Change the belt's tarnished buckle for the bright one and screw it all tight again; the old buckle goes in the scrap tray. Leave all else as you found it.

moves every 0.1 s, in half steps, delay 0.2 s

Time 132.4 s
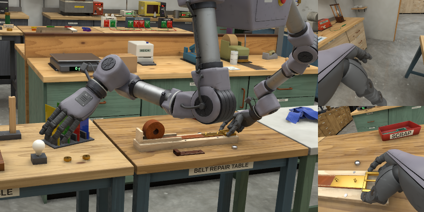C516 R582664757436573476475511596035t514513624i523580625m505545563r488543556l473536554e640562701 L438612582456587521544500590096t515512623i526395624m505394625r484394622l460398603e541582554

Rt501496500i501507500m500498507r500498506l500501504
R500496500500496498500i500501500m500500506r500499506
R498476502503480494500t500501500i500497500m500500504
R494454501506462491500t500501500m500501503r500500503l500500501
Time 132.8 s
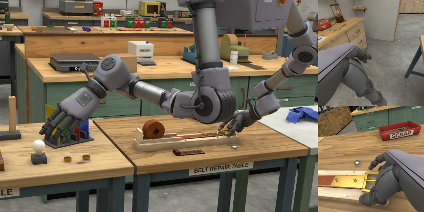C516 R582664757436573475475511596045t515506624i524589626m505543570r489540562l473537558e640562701 L438612582456587521544500590096t515512623i526395624m505394625r484394622l460398603e541582554

R479452492508442489500
R462464477510428488500
R444480461512422488500
R439492454514422488500
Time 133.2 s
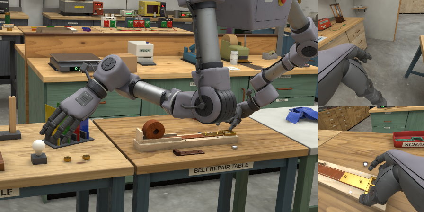C516 R580656755451578461448509585043t515507624i524586626m505544574r489540566l473537559e643557705 L438612582456587522544500590096t515512623i526395624m505394625r484394622l460398603e541582554

R436498448516420491500
R438498450518422493500
R438498450519422495500
R436498448520420500500
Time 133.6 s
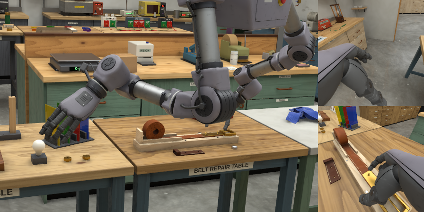C516 R569654745483586451411507545043t515507624i524586626m505544574r489540566l473537559e636562706 L438612582456587521544500590096t515512623i526395624m505394625r484394622l460398603e541582554

R439498446518422501500
R439498446518422503500
R439500444517422507500
R439500444517420509500
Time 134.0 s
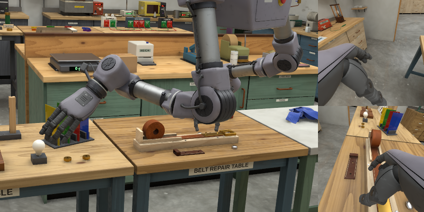C516 R557654734508592462401505491043t515507624i524586626m505544574r489540566l473537559e624571702 L438612582456587521544500590096t515512623i526395624m505394625r484394622l460398603e541582554

R441498445514420511500
R443498445514422513500
R445500445512422514500
R445500443507420516500
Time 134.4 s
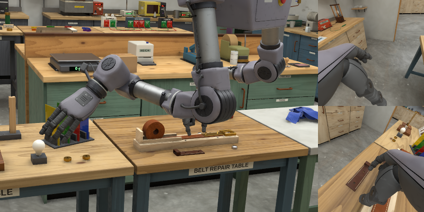C516 R546654724518597481420502439043t515507624i524586626m505544574r489540566l473537559e607580695 L438612582456587521544500590096t515512623i526395624m505394625r484394622l460398603e541582554

R445500447505422517500
R447502448503422519500
R456510453501424518500
R466520465499430516500
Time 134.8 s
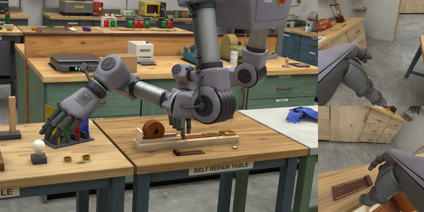C516 R534654713512599496466500406043t515507624i524586626m505544574r489540566l473537559e588585685 L438612582456587521544500590096t515512623i526395624m505394625r484394622l460398603e541582554

R479532480497440514500
R493534493498458510500
R502524498499476504500
R502510500
